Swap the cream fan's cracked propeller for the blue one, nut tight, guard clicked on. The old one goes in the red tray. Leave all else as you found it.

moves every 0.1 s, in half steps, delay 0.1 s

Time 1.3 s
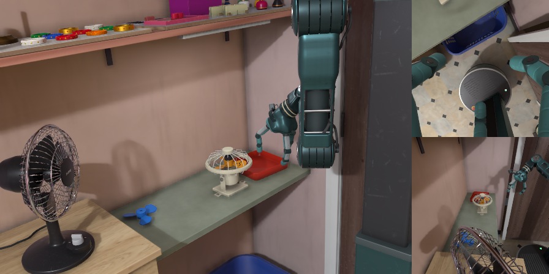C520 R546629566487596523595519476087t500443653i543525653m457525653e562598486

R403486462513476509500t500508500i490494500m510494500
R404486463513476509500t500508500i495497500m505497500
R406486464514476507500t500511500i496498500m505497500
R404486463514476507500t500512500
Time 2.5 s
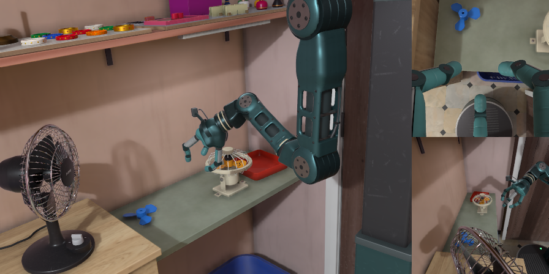C520 R484620542458583537589530533058t500462653i532519652m468519653e559599475

R471494490503492502500
hold
hold
hold
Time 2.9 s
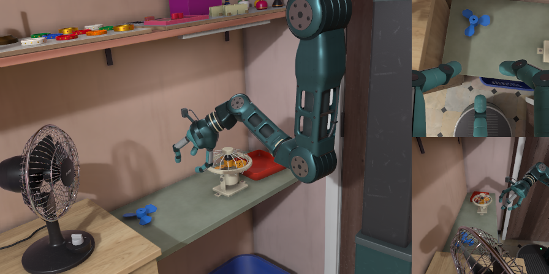C520 R480619541456582537588530537059t500462653i533519652m468519653e558599476

hold
B501500499
B504500491
B509500477
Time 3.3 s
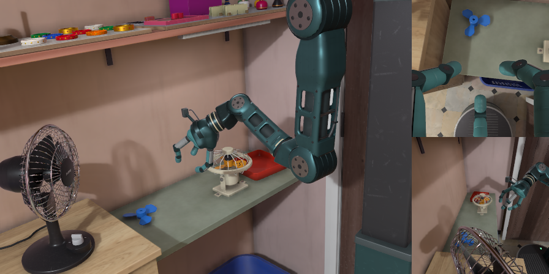C520 R481619542457582537588530536059t500462653i533519652m468519653e558599476

B515499461
R500502504 B520499449
B524499440
R500502504 B527498433
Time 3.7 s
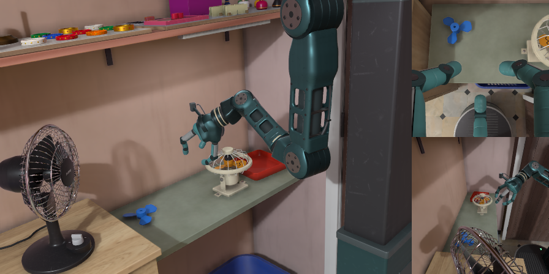C520 R488619561462582543593530523059t500462653i533519652m468519653e555599485

B528498428
B528498430
R502500501 B527498435
B524499441
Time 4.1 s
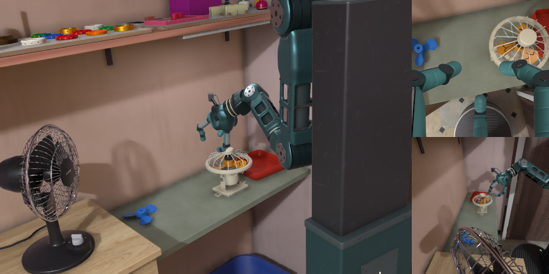C520 R504620587473582550595530503059t500462653i533519652m468519653e552599498

B520499451
B515499462
B509499476
R498498496
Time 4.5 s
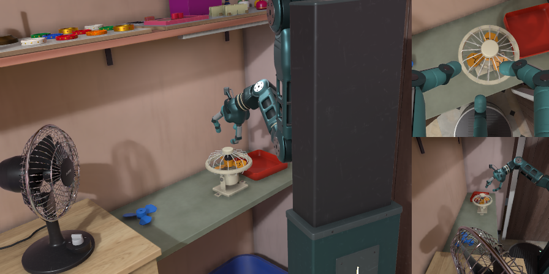C520 R515620600479582553595530491059t500462653i533519652m468519653e552599505

hold
hold
hold
hold
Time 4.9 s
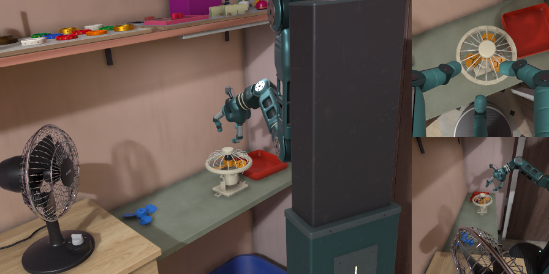C520 R514619599479582553595530491059t500462653i533519652m468519653e552599505

hold
R500500500
hold
hold
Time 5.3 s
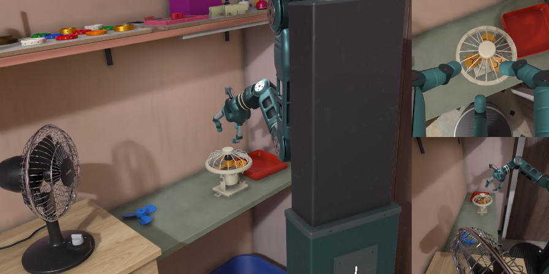C520 R514620599479582553595530491059t500462653i533519652m468519653e552599505

hold
R497506514490500497500 B500500500
R495514530479502492500
R492518541471502489500
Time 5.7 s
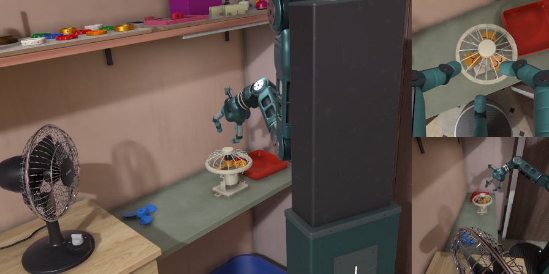C520 R514621601481586547596527488059t500462653i533519652m468519653e551598511

R492520543467502487500
R492520545467502487500
R492518543467502489500
R492518541467502489500
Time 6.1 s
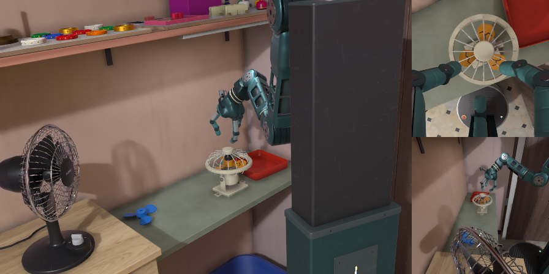C520 R513626611491597524597514482059t500462653i533519652m468519653e547593532

R492518541469502487500
R494518540471502489500
R495516534477502492500
R496508518486502495500
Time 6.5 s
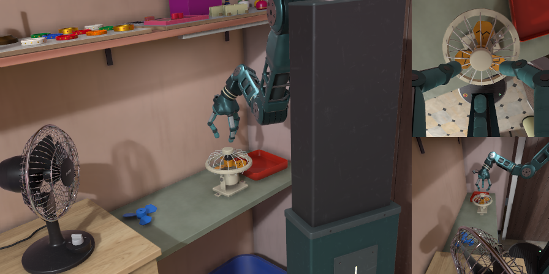C520 R511630618499600502598501479059t500462653i533519652m468519653e543583550

hold
hold
hold
hold
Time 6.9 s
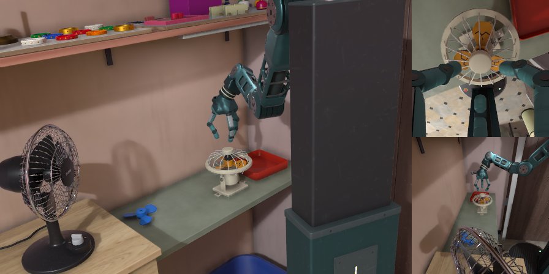C520 R511630619500600500598500478059t500462653i533519652m468519653e542582551

hold
R500500502
Re500508502
Re500518504
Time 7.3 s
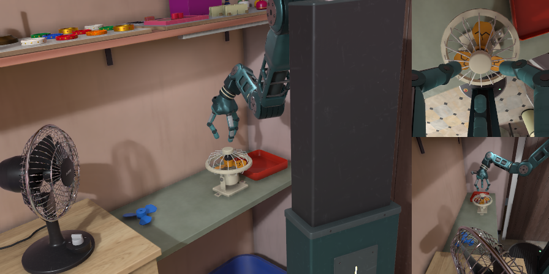C520 R511630619500600500598500478059t500462653i533519652m468519653e542583551

Re499524506
Re499528508
Re497528508
Re497526508
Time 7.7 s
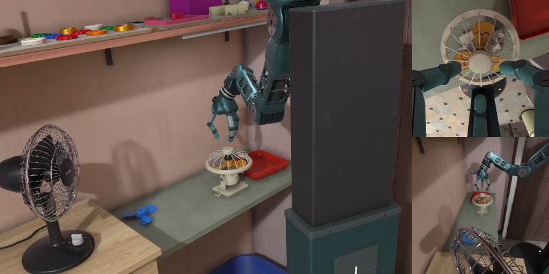C520 R511630619500600500598500478059t500462653i533519652m468519653e542589552

Re499520508
R500500500e499514506
Re500506504
hold
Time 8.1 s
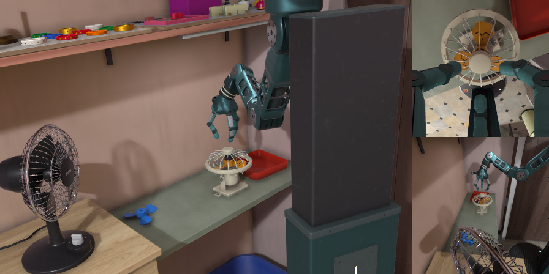C520 R511630619500600500598500478059t500462653i533519652m468519653e542592553

hold
R500518500t500502500i499499500m501499500
R500536500t500504499i495497499m505497499
R500550500t500501500i499499500m501499500
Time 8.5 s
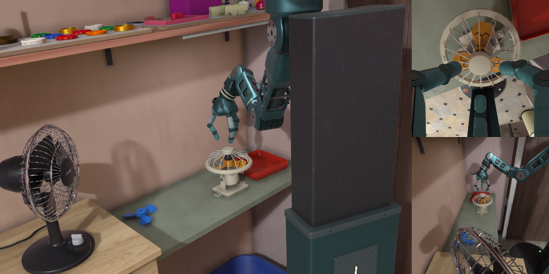C520 R511634619500600500598500478056t500464652i531518652m469518653e542593552

R500554502
R500546502
R500530500
R500514498
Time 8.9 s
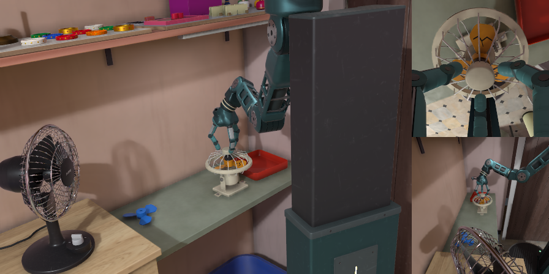C520 R511643619500600500598500478055t500464653i531518652m469518653e542594551

hold
hold
Rt500503500i498499500m503498500
Rt500505500i496498500m505497500
Rt500505500
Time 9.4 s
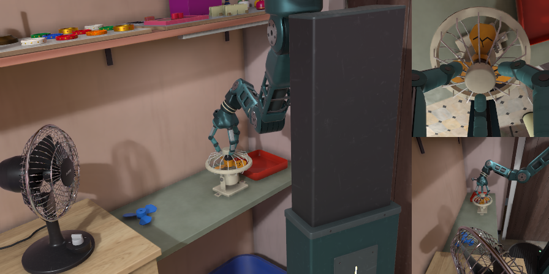C520 R511644619500600500598500478053t500465653i530518652m470517653e542594551

Rt500505500i496498500m505497500
Rt500505500i496498500m505497500
Rt500505500i496498500m505497500
Rt500505500i496498500m506497499
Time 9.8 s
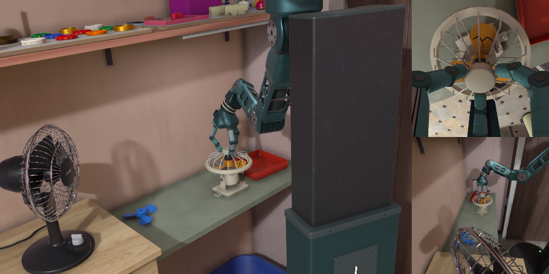C520 R511644619500600500598500478042t500471653i526515652m474515653e542594551

Rt500500499i496498500m506497499
R502502502t500500499i501500500m506497499
Rt500502499i499500499m502499499
Rt500517494i482490492m518489491
Rt500530486i466480479m534481478
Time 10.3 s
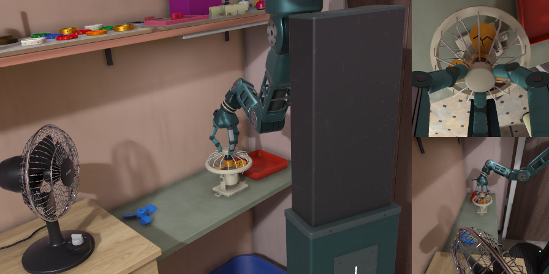C520 R511644619500600500598500478037t500473652i524514652m477513653e542594551

Rt500538477i457475466m543475464
R500496502
R500490502i459476467
R502484502t500536478
R502478502
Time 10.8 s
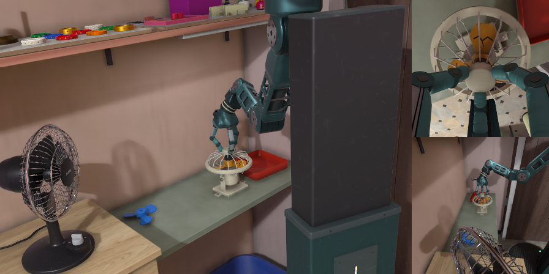C520 R511643619500600500598500478034t500475652i522513652m479512652e542594551

R500484498
R498486498
R498486500
R500488500
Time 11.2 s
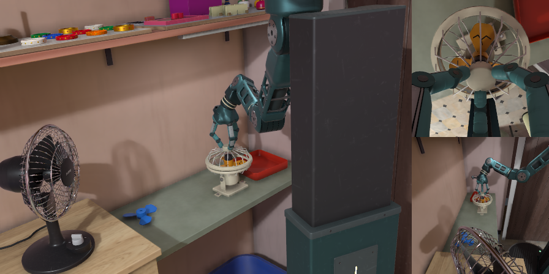C520 R511639619500600500598500478033t500476651i523513652m479512652e542593552

R500492500
hold
hold
Rt500535479i458475466m541476466
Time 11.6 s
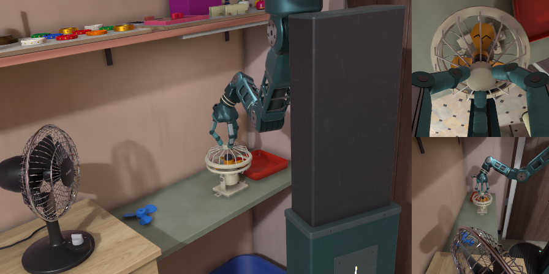C520 R511638619500600500598500478033t500476651i523513652m479512652e542593552

R500496500
R500482500
R496464496
R476456478
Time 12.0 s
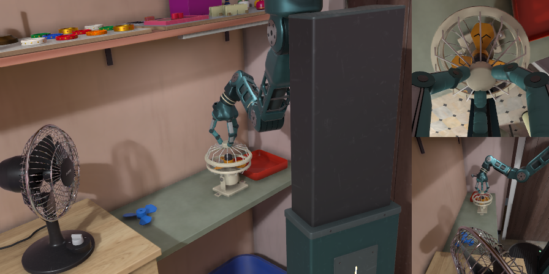C520 R511634619500600500598500478033t500476651i523513652m479512652e542593552

R454458455
R436474434
R425488422
R421494422
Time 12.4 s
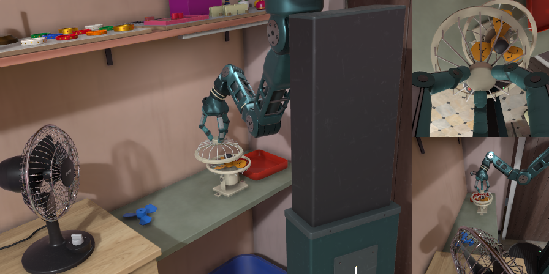C520 R498628606500600500598500478033t500476651i523513652m479512652e536597545

R421496422
R421498422
R425504424
R441538442
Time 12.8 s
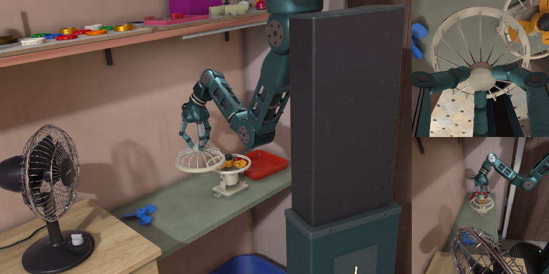C520 R481627589500600500598500478033t500476651i523513652m479512652e530600536

R461576462
R482600480
R496608496
R502612502
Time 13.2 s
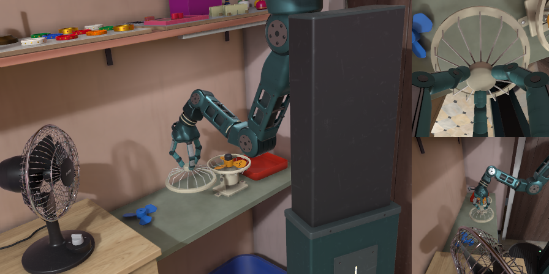C520 R475647584500600500598500478033t500476651i523513652m479512652e532603529

R502610502
R502594500
R502578500
R500554500
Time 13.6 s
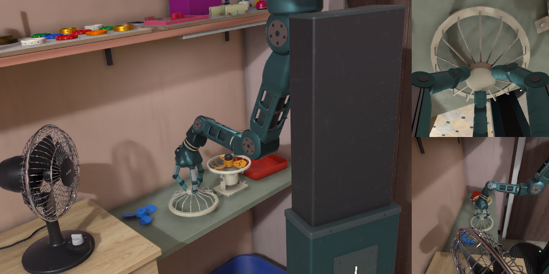C520 R476669584500600500598500478033t500476651i523513652m479512652e533604528

R500530502
R502514500
hold
hold
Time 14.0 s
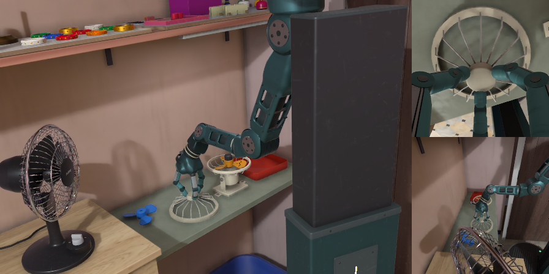C520 R475671584499600501598501478033t500476651i523513651m479512651e532604528

R498502504t500534480i458475466m541477467
R498502504500500500500
hold
hold
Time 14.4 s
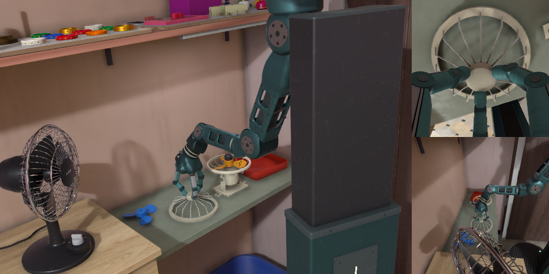C520 R475671585499600501598501478033t500475651i523513651m479512651e532604528

Ri458475466m541478467
Ri458475466m541478467
R500500500i458475466m541478467
Ri458475466m541478467
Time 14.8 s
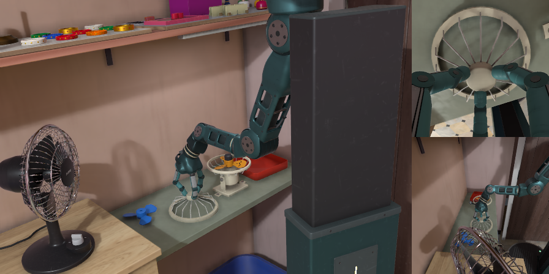C520 R475671584500600501598501478033t500475651i523513651m479512651e532604528

Rm542478467
Ri458475465m542478467
Ri458475465m542478467
Ri458475465m542478467
Ri458475465m542478467
Ri458475465m542478467
R500502500t500525488i468481479m532483480
R502508496t500508497i489494496m510495496
R507514495498498500500t500499500i500500501m500500501
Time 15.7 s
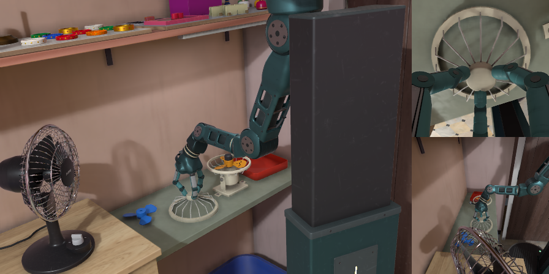C520 R475671584499600501598501478034t500475651i523513652m479512651e532604528

Rt500499500i501500500m499500500
R504514496498498498500t500499500i501501500m499501500
Rt500499500i501501500m498501500
R502508498t500494500i505503500m493504500
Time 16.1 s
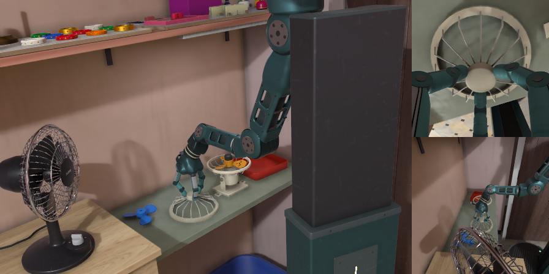C520 R475671584500600500598500479039t500472652i525514652m477513651e532604528

R502502498t500489500i509505501m489506501
R502492498500504500500t500490500i510506501m487507501
R504470500504506502500t500495501i509505501m493504501
R510450505508506505500i502501500m499501500
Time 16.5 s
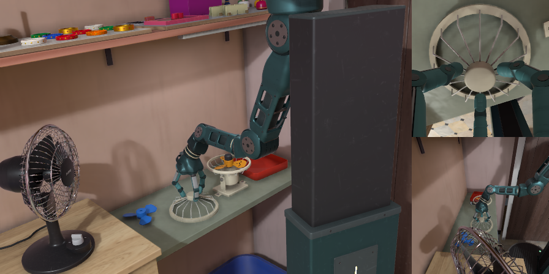C520 R476670584500600501597500477060t500462652i533519652m467519652e533604527

R529440515515510509500t500501500i499499500
R548436527523516514500
R561440536525518514500
R566446541525518514500
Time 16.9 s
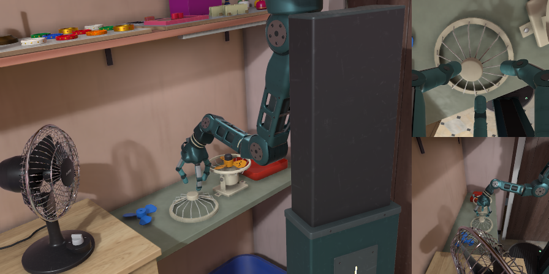C520 R483657588492599514594512470059t500463652i533519652m467519652e542608519

R568452543527518515500
R568456545527518515500
R570460545527518515500
R570462543525518514500
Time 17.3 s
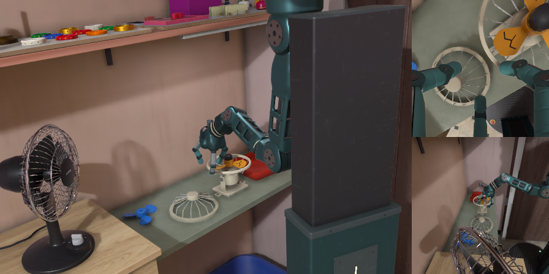C520 R498646599484592535587530461059t500463652i533519652m467519652e549610511

R568464541525518514500
R563468538523516512500
R547476531517512510500
R530484521512508505500
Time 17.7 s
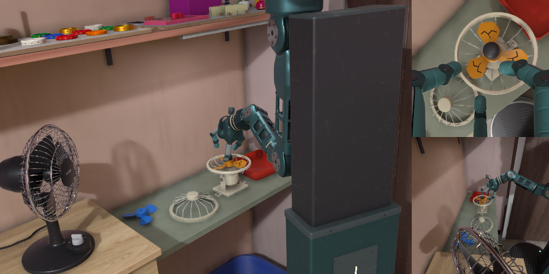C520 R512638608480583552578545457059t500463652i533519652m467519652e552610506

R513494509
R504500502502502500500
hold
hold
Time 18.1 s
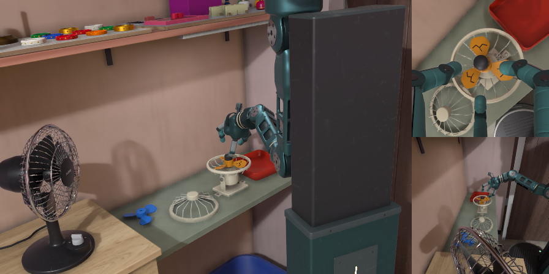C520 R515637610480581556576549457059t500463652i533519652m467519652e552610506

R495504508488506497500t500503500i497498500m503499500
R493510513476514494500t500504500i496497500m504498500
R492512517471518493500t500504500
R492512517471518493500t500504500i496497500m504498500
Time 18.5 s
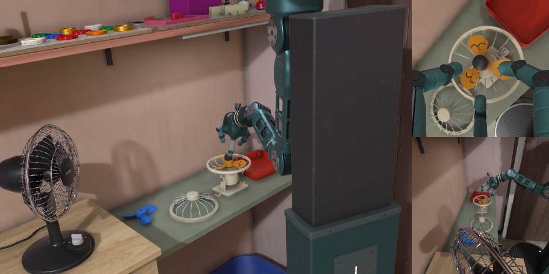C520 R514638611486587548574541447053t500466652i530517652m470518652e550610513

R494510518471518493500t500504500i496498500m504498500
R494512518470518495500t500501500i499499500m501500500
R492512517472518495500t500510497i487493495m512493496
R494512518473518493500t500501500i499499500m501499500
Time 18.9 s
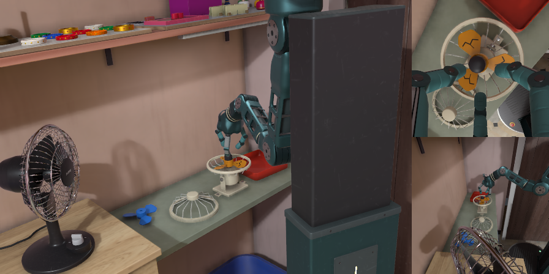C520 R513641615495596528567524430046t500469652i527515652m473516652e545606526

R494512518471518493500t500508498i490494497m510494497
R492512517471516493500t500496502i505503502m496502502
R494514516473516493500
R495514514473518493500
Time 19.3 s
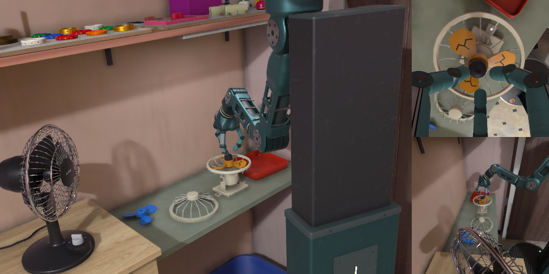C520 R511644618503600506558504419034t500474651i521512651m478512651e540600540

R497516510476514496500
R497520508482510496500
R500524504490506497500
R500522502
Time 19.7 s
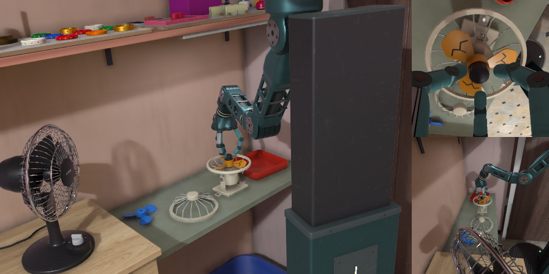C520 R511649619506599490549488414042t500470653i525515652m475515652e537595548

R500514498
hold
R500500500
hold
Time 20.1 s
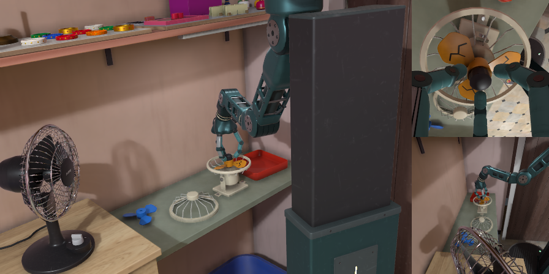C520 R511651619506599489549488414042t500470653i525515652m475515652e537595548

Rt500503500i498499500m502499500
Rt500505500i496498500m504498500
Rt500505500
R500498500500498500500t500505500i496498500m504498500
Rt500505500i496498500m504498500
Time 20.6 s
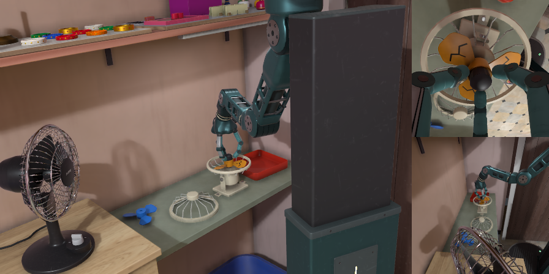C520 R511651619506599489549488414034t500475653i522513652m478513652e537595548

R500500500500498500500t500505500i496498500m504498500
Rt500505500i496498500m504498500
R500500500500498500500t500501500i496498500m504497500
R502500500500496500500t500514493i484491491m517490491
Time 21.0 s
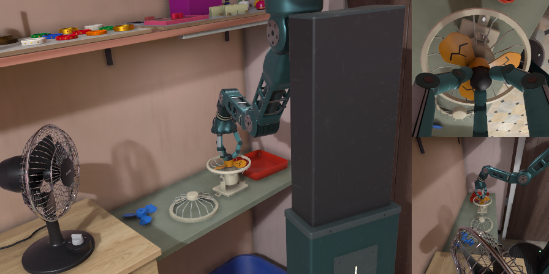C520 R511651619507599490550488415027t500479653i519511653m481511653e537595548

R500500500500486500500t500527484i469482477m532482476
R500500500500474500500t500536475i460477463m541476462
R500500500500458500500
R500498498500440500500t500534477i461477465m540477464
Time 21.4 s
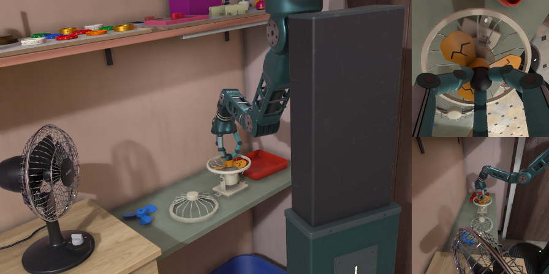C520 R511651619508599491562488423022t500482651i517510651m483510652e538595548

R500498498500418500500t500533478
R502498498498400500500
R502498498498392500500
R502498498500390500500
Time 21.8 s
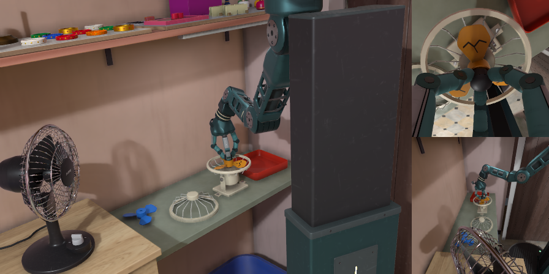C520 R511651619512599497596488476022t500482651i517510651m483510652e538591554

R502498498500390500500
R504498500498390498500
R504498500498392498500
R504498500500392498500
